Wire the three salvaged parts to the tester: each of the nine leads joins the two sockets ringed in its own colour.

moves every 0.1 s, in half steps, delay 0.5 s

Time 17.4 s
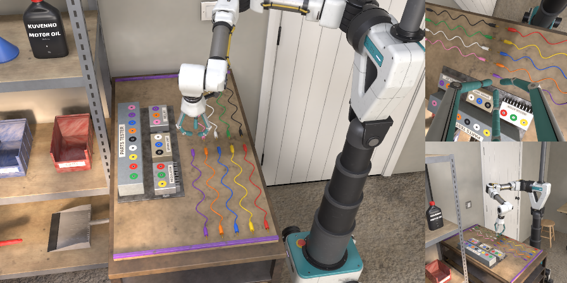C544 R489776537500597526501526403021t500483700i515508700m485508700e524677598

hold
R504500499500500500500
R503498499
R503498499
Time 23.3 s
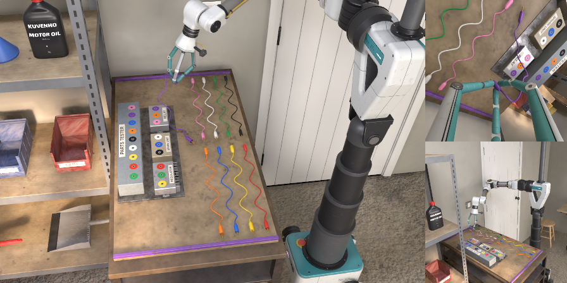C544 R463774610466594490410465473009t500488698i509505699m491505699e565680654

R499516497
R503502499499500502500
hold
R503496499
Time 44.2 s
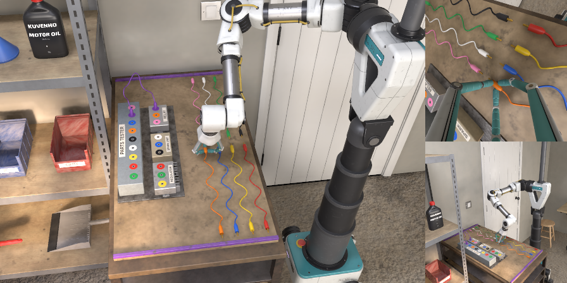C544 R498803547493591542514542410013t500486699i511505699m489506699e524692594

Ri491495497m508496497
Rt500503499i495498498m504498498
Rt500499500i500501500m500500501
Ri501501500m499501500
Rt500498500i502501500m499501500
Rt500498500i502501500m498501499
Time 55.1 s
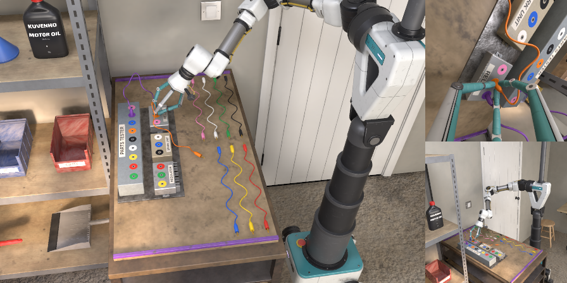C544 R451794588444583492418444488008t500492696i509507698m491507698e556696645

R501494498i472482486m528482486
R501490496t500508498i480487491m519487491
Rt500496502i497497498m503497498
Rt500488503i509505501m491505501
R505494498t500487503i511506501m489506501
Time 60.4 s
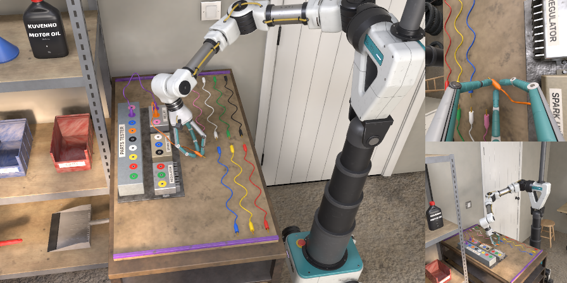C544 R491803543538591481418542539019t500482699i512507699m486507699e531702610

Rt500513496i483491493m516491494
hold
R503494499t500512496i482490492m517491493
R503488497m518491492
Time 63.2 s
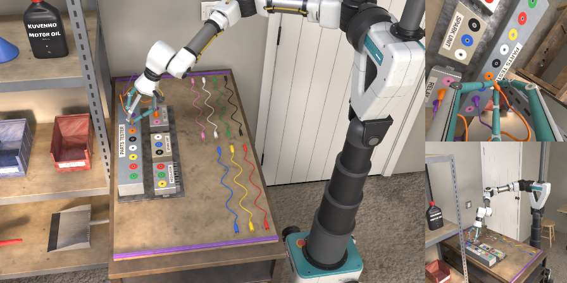C544 R431777558457590493411457487009t500488697i509505699m491506698e533690618

R504500499501500503500
R506514500503500516500t500505498i478494490
R510526502503500527500
R513532500502500524500
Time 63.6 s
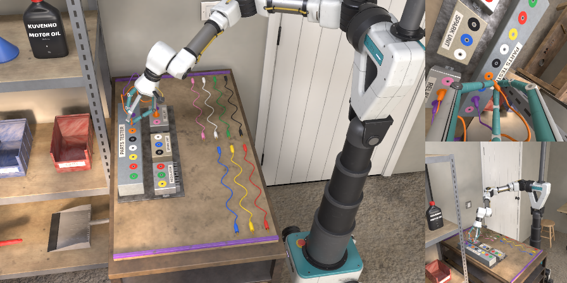C544 R431777558457590493411456487009t500488698i509505699m491506698e533690618

R509524499501500515500t500505499i478494491
R503518497
R501516496
Rm522494491
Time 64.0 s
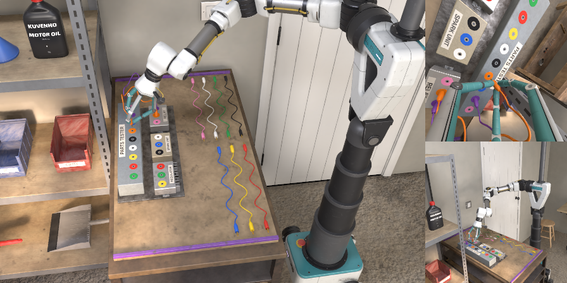C544 R431779558453588494413452487009t500488697i509505699m491506698e534692620

Rt500504499
Rm521495492
R503500499
hold
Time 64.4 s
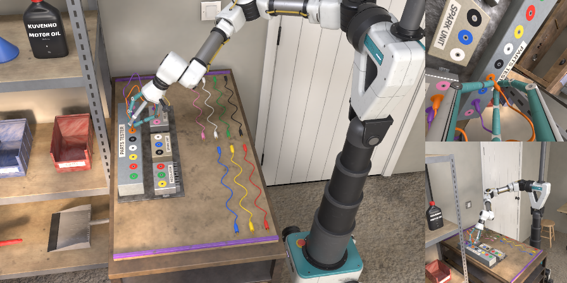C544 R431783559445584495418445486009t500488698i509505698m491506698e536696622

Rm521494491
R503502499t500511496i467489484m530489485
R503508499t500513495i465488482m532488484
R504514499m533488484
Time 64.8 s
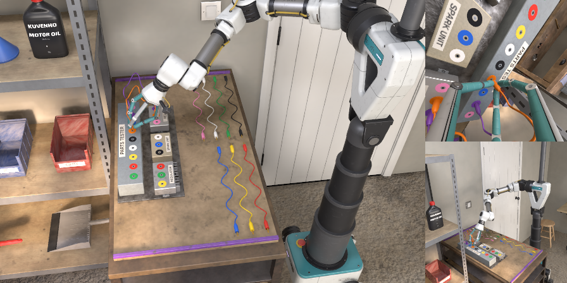C544 R431784559445583495418445486009t500488698i509505698m491506698e536696621

R504518499t500511497i466488483
R504520499i467488484m532489485
R504518499t500510497
R506520502
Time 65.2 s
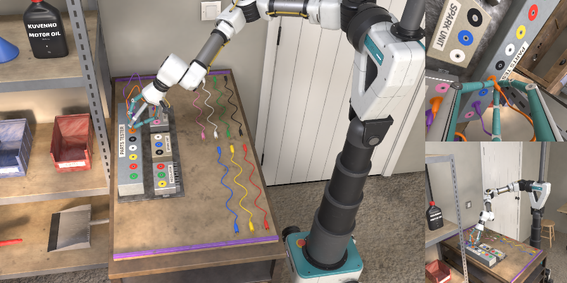C544 R431784559445583495418445486009t500489697i508506698m491506698e536697621

R506524502
R506526502
R506528502t500507498
R506526502
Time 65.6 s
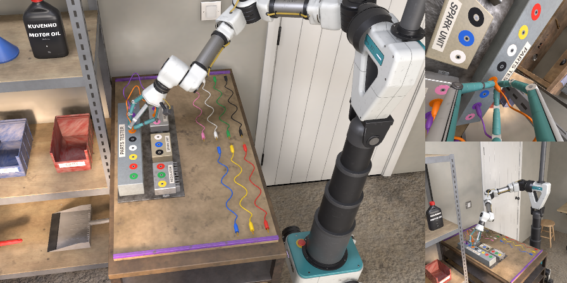C544 R431786559445583495418445486008t500490697i508507698m491507698e536698621

Rm533487484
Rt500506499i467483483m534485483
Ri467482482m533483482
Ri468482482
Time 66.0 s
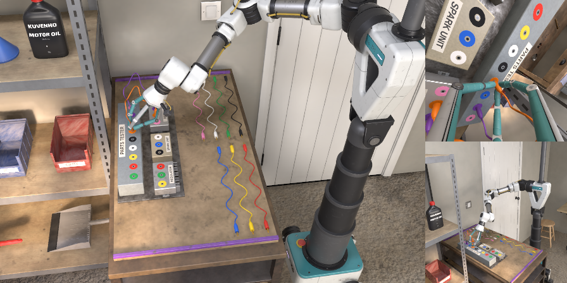C544 R432788559444583494418444486009t500492696i508509698m491509698e537699621

Ri469482483m533483483
hold
R504504501e498494499
R503494499t500504499i475486488m525487488
R503492499t500501500i491495497m509495497
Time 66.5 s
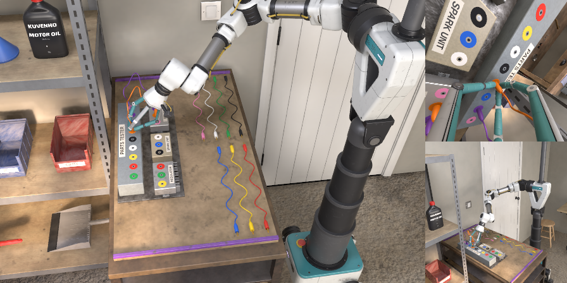C544 R432788559444583494418444486010t500493696i507511698m493511698e537699621

Rt500500499i500501500m500501500
R504494499t500500499i501502500m499502500
Rt500499500m499502500
Rt500498500i501501499m499501499
Rt500493502i506503500m495502500
Rt500489502i509501500m493500500
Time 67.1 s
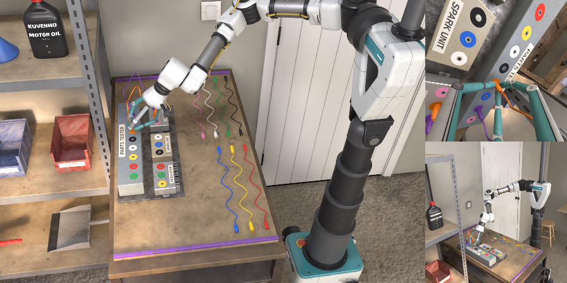C544 R432788559445584495418445486010t500491696i508510699m492510698e536698621

Rt500491503i508500501m492499501
Rt500492503i504498501
Rt500492503m497499501
R503496497t500491503
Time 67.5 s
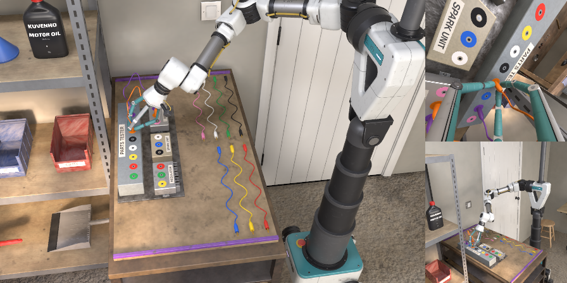C544 R432788559445584495418445486015t500490696i510512699m490513698e536698621

R505486498t500490503i500499500
R509462499499500496500t500490502
R511432500502500490500t500492502
R510392502503500474500t500499500
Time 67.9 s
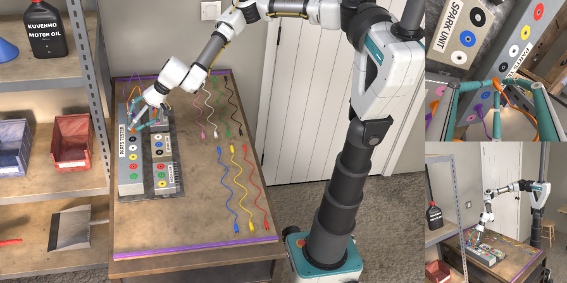C544 R432787559445583495418445486028t500483698i519513700m482512699e536697621

R513362500508500456500t500504499e464400464
R516342497508502443500t500505499e453392436
R529342496507508439500t500504499
R563364502502526448500
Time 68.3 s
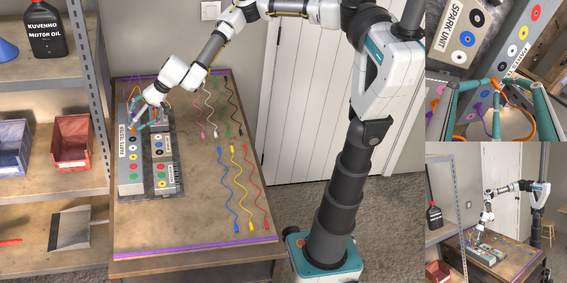C544 R432784559446584495417446486035t500473701i519512700m481512700e536695623

R600398511499548461500e506440506
R627452525496568471500e524464545
R638502535494582475500
R631546539491590473500
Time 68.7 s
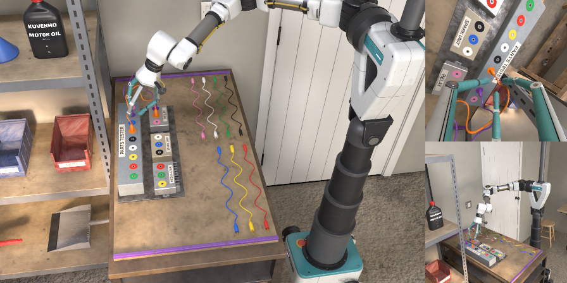C544 R435762560468595499406468486033t500476700i519511700m481511700e530678615

R620572539488594474500
R607588539485596476500
R603598540482596479500t500503500i497498500m502498500e559544577
R602604541479594482500t500503499i496497499m503498499e572540584
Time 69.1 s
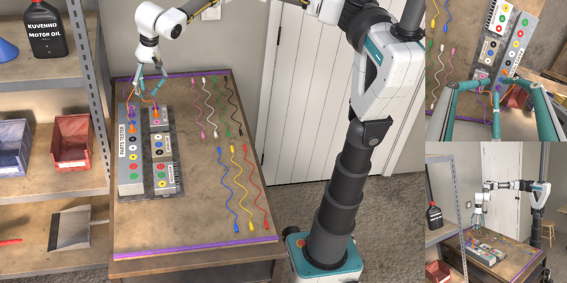C544 R453747563490599502402490514032t500478700i519511700m481511700e533670620

R600610541478592485500t500511497i486492495m513492496
R591616535479582488500t500503500i498498500m503498500
R576612525481570493500t500507498i491495497m509495497
R551600512487550495500t500497502i505503503m495503503
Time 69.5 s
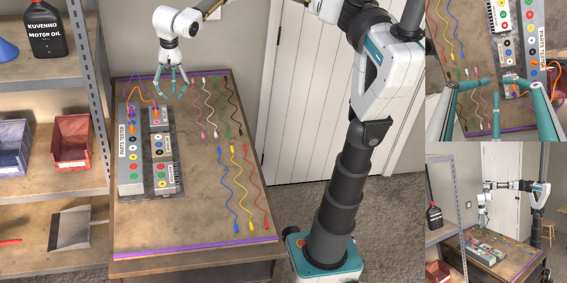C544 R474760570505600496424506564032t500478700i519511700m481511700e542677633

R528582500492532499500
R513552494496516499500m495503502
R504524495i502501500
hold
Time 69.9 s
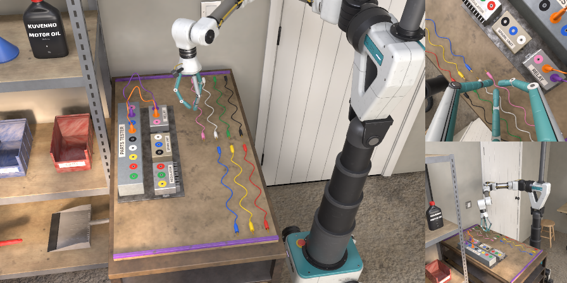C544 R490779576507598480467521592014t500485698i511506698m489506698e555684647

R503498499
hold
hold
R508522473499502502500
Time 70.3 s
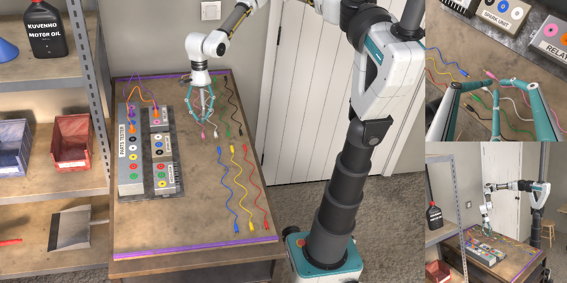C544 R494792576504597474485526595020t500483700i514508700m486508700e558688648

R511544451
R514554450500502500500e477522477
R507544469e482516481
R503528486
R504518495497500501500
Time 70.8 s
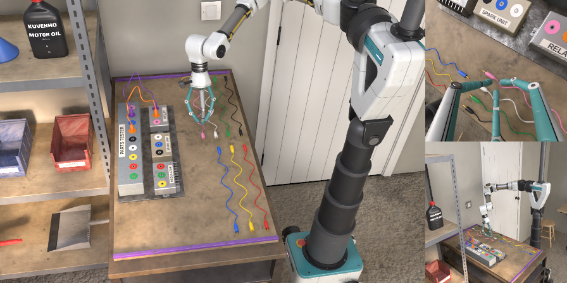C544 R494793576504597474486526596020t500483700i514508699m486508699e558689648

R504512495482500498500
R506516494466500494500
R503514497468500495500
Ri498499500m502499500
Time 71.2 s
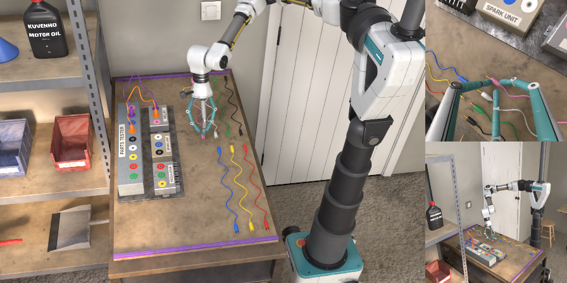C544 R496801569504597474487526596020t500483700i514508699m486508699e554692644

R504504495i497499501m503499501
R506504489i497499501m503499501
R506504489500500500500i497499501m503499501
Ri501501501m500501501
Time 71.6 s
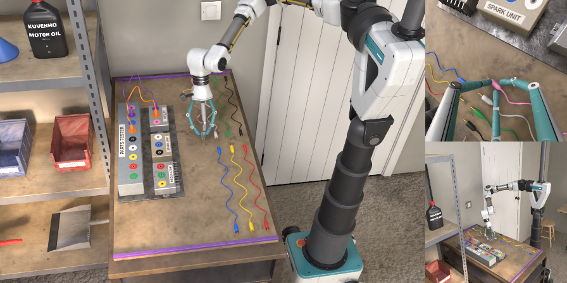C544 R496803567506593463487537592020t500483699i514508699m486508699e556693646

Rt500506498i495497498m506498498
Rt500510497i490495496m510495496
Rt500510497i489494496m511494496
Rt500510497i487493495m512494495
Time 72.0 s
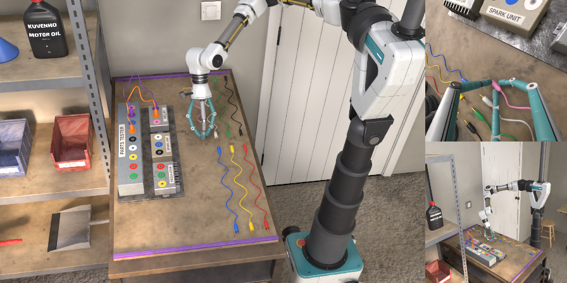C544 R496803567506591458488542590016t500483700i511506699m489506699e557694646

R505502498t500511497i486492495m513493495
Rt500512496i485492494m515492494
R505498498t500513496i484491493m516491493
R504490499i482490493m517491493
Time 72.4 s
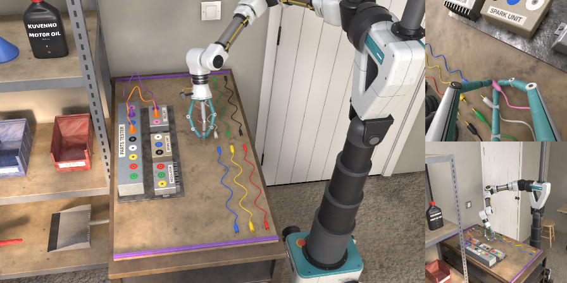C544 R496803566506590458488543590013t500484699i510505699m490505699e557694646

R503472499502498501500t500514496i481490492m519490492
R501450496504494501500
R489428496512478502500
R468408495525458507500t500510497i480490491m520490491e459462472
R447406493535438510500e436460449
R434420495539428516500e426462435
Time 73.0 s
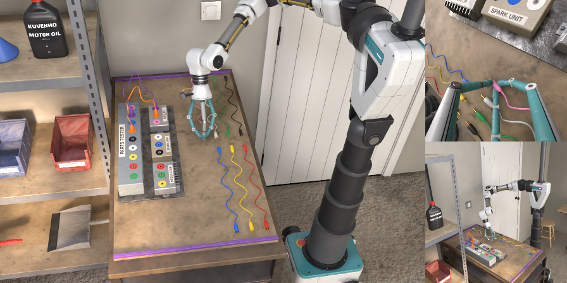C544 R496803566506590458488543590010t500487698i509505699m490505699e557693646

R430440500539424521500e434468436
R431456503537422526500m521492491
R437466505534422529500
R440472506530422534500
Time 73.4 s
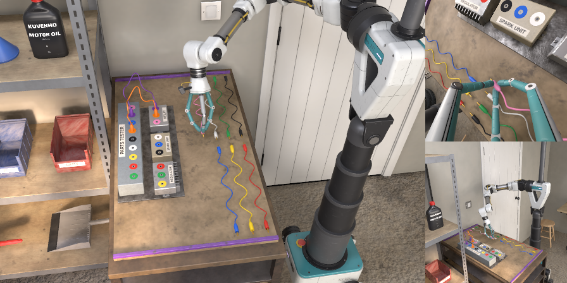C544 R493791566509594467472535590009t500488698i509505699m490504699e552688643

R445474510527422537500
R448478515522424540500i479491491e512490515
R448480521517424542500e523492530
R443482528511422545500
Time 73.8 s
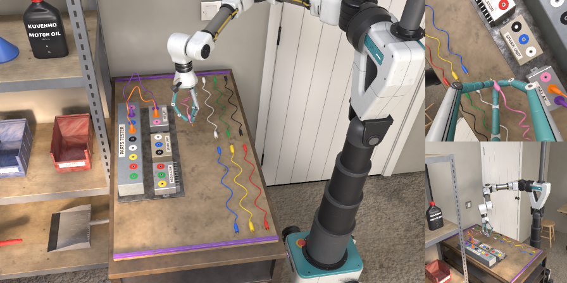C544 R481782568506600492432510573009t500488698i509505699m490505699e542683632

R438494531506426543500
R433512533502436537500
R442530526500454528500t500512496i481489492m519490492
R456540516500474517500
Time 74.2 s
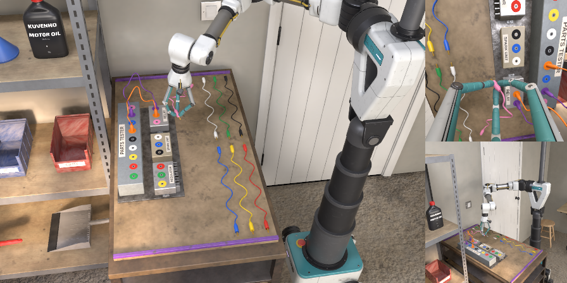C544 R469778571484599505407483534009t500488698i509505699m490505699e542682633

R478538503
hold
R499508496
hold
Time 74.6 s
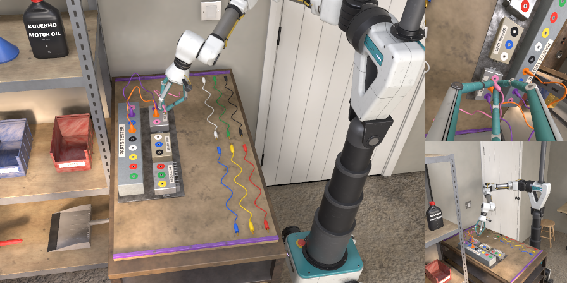C544 R456778576461592497408461494009t500488698i509505699m490505699e548684640

hold
hold
R508512503500500517500
R511526504499500532500
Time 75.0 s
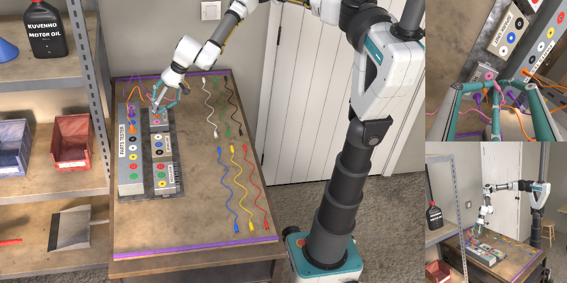C544 R451783577457590494411456487009t500488698i509505699m490504699e548687639

R516534504500500530500
R511524500
R503518497e506510502
R501514496e499504497
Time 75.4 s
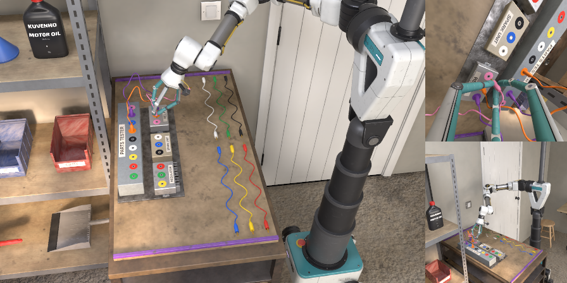C544 R451784577455589494412454487009t500488698i509505699m490504699e548688640

R503510497
hold
R503502499
hold
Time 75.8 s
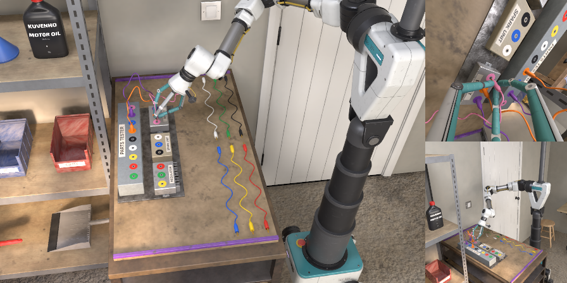C544 R452789578444582494419443487009t500488698i509505699m490504699e552693642

hold
hold
R503504499t500519493i473485487m527485487
R503510499t500520492i471484485m529484485
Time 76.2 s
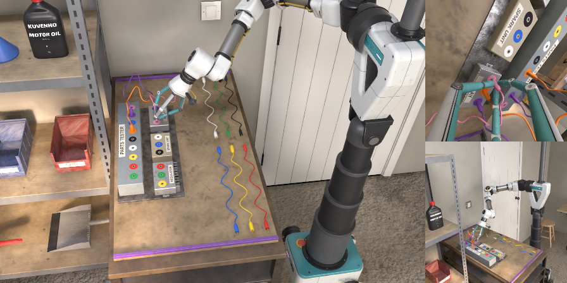C544 R452790578443582494419443487009t500489698i509505699m490505699e552694642

R504516499t500520492i471483485m530484485
R504518499
R502518501
R504518501
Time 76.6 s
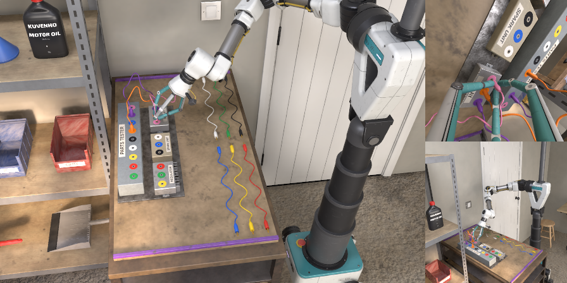C544 R452790578443582494419443487009t500489698i509505699m490505699e552694642

R506520502t500517493i470481484m530482484
R506524502
R506526502
R506522502t500516494i471481484
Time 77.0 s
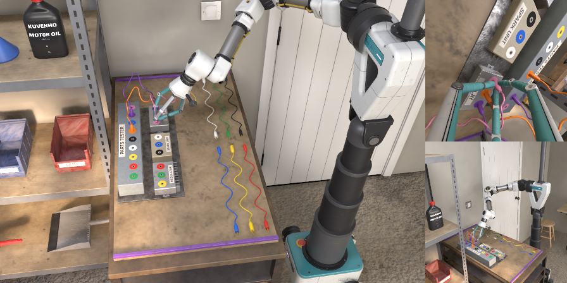C544 R452792578443582494419443487008t500491697i509506699m491506698e552695642

hold
hold
hold
R504506501
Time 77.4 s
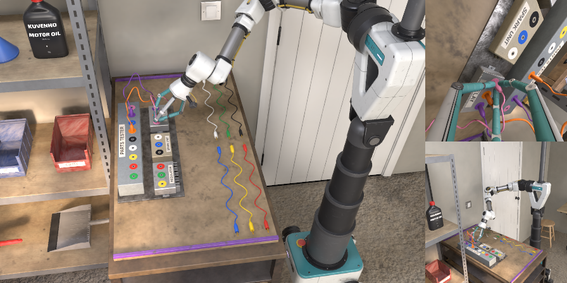C544 R452794578443582493419442487007t500492696i509507699m491506698e552696641

R503494499t500510497i478484489m523486489
R503490499t500503499i492495497m508495497
Rt500500499i500501500m500501500
Rt500500499i501502500m499501500
Rt500499500i501501500m499501500
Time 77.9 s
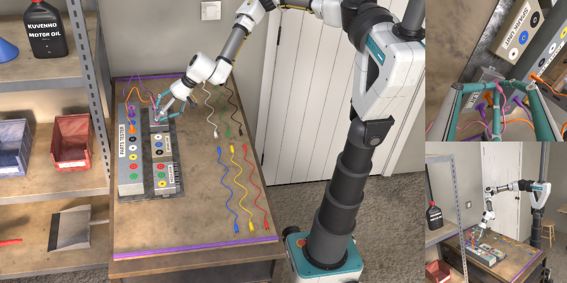C544 R452794578443582493419442487007t500493695i509508699m491507698e552696641

Rt500498500i501501499m499501499
R503494499t500493501i506503500m494504500
Rt500490502i508504500m493504500
Rt500491503i507502501m494503501
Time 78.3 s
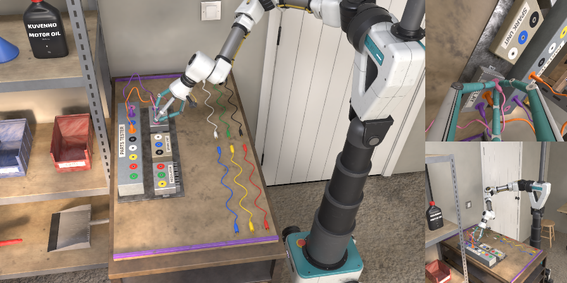C544 R452794578444582494419443487011t500491696i510508699m489507699e552696642

Rt500494503i503500500m495501501
R503498499t500494503m496501501
R503494499t500493503
R503486499t500492502
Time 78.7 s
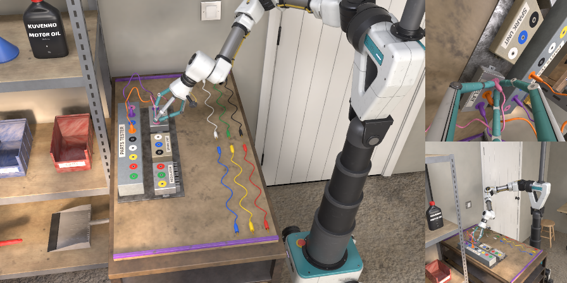C544 R452793578444582494419443487019t500486696i514510699m486509699e552695642

R509464499t500492502
R518436502t500493501e514464520
R537408516500494494500t500499500m501499500
R555396537504484484500t500503499
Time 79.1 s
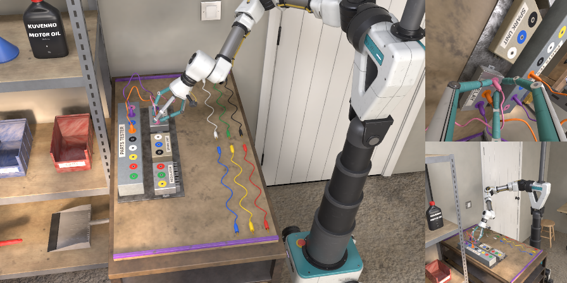C544 R452792578443582494419443487029t500482698i519511699m481511700e552695642

R570420570508468467500t500504499
R575456598513454452500
R556490616519442441500
R530510622525436437500t500503500i498499500m503499500
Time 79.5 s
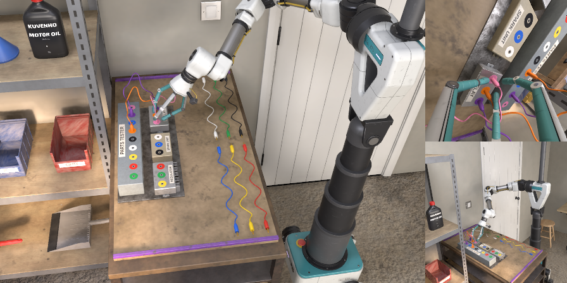C544 R454786579444582494419443487036t500473701i519511699m479512700e555690645

R504522623531434437500t500505500i496498500m505498500
R488530619539434440500t500505500
R483544611541440447500t500503499i497498499m504498499e398510405
R488558598539448457500t500510497i488493496m513492495e408524407
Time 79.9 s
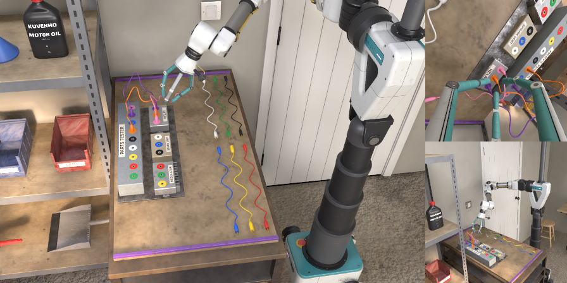C544 R466775592462592490414461468032t500477700i519511699m480511700e563679652

R494568568532460471500t500501500i499499500m500499500e427532420
R501566539523474483500m497501501e451540442
R503544516515486493500t500495502e469528461
R505524504e484518479
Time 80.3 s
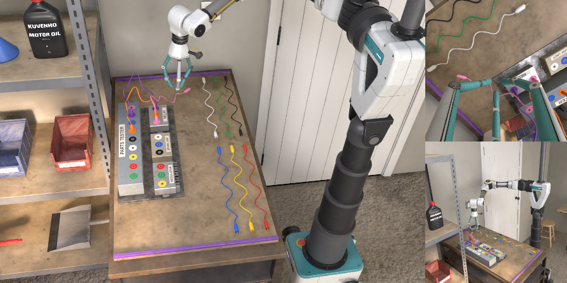C544 R469780614499600500426500433023t500482700i516509699m485509700e550677642

Re493510491
hold
R503496499500500500500
R503496499
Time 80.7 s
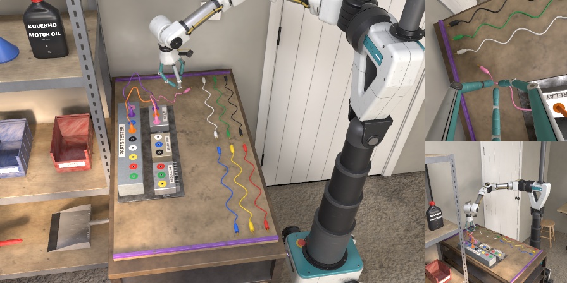C544 R468791627514597518445523420018t500484699i513508699m487507699e541682631

hold
hold
R520504516500510500500
R534512534500518500500
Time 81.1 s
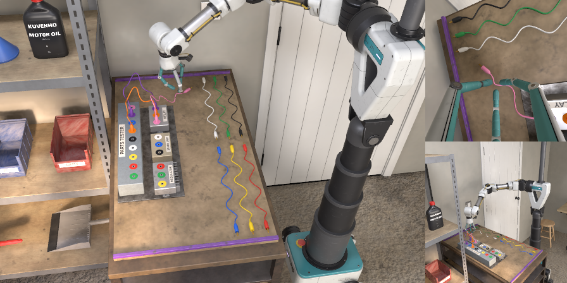C544 R468793627515597521446526420020t500483700i514508699m486508699e540683631

R547526547500522500500
R545536546501518503500
R533538533
R521534518500506500500
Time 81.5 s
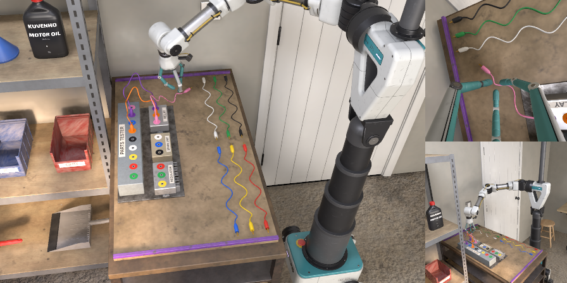C544 R469793628515597521445526420020t500483700i514508699m486508699e540683631

R509524503500502500500
R504516499503500497500
R506512500516500487500
R508514503525500477500
